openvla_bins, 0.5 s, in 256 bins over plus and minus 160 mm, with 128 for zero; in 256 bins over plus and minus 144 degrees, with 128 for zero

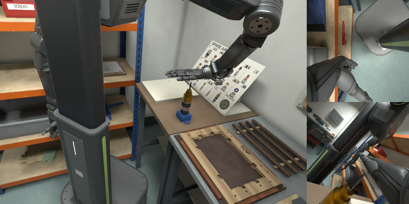R 125 -67 874, -55 69 47, -84 -47 -29, 25, tips 48 87 62, 23 121 81, 4 129 86, -15 121 82, -33 103 72. L -547 176 1008, -41 86 -31, -4 -36 -93, 81, tips 13 10 103, 18 -89 104, 3 -90 105, -11 -90 102, -24 -88 86. Base. Camera 1375, 9 -83 -55

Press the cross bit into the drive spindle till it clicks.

127 135 133 128 128 128 80 128 128 129 128 128 128 128 128 128 128 128 128 128 128 128 128 128 128 128 128 128 255 128 128 128 128 128 128 128 128 128 128 128 128 128 128 128 128 128 128
